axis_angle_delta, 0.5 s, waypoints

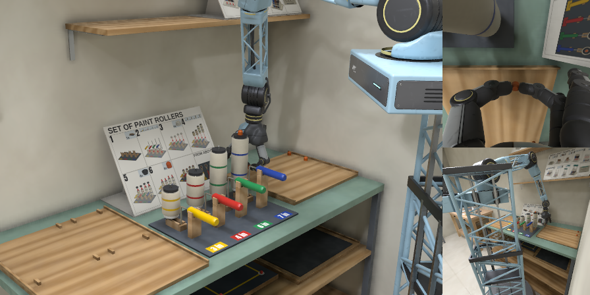R 394 -557 70, 4 -4 -100, 68 -73 6, 10, tips 0 -19 157, 30 108 170, 0 14 159, -30 99 175. Base. Camera 507 1262 750, 0 -95 -32, -100 0 1

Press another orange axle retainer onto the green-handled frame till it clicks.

position: 2.3 3.8 11.6; rotation: -0.01 -0.17 0.99 0.5; gripper: 0.0; thumb: 0.0 0.6 -0.3; index: 0.0 -0.2 0.1; middle: 0.0 -1.1 -0.5; ring: 0.0 -0.5 0.2
base: 0.0 0.0 0.0
